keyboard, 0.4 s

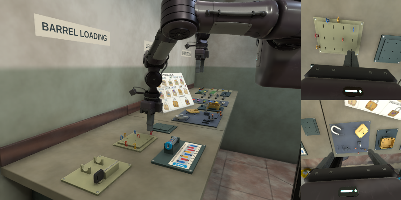R 294 39 1159, 0 100 0, 43 0 90, 110. L 5 271 783, -3 100 1, 44 0 90, 1. Base. Camera 325, 0 19 98, 100 -3 0

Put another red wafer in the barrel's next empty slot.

L> d39 r39 s49 l1 x1
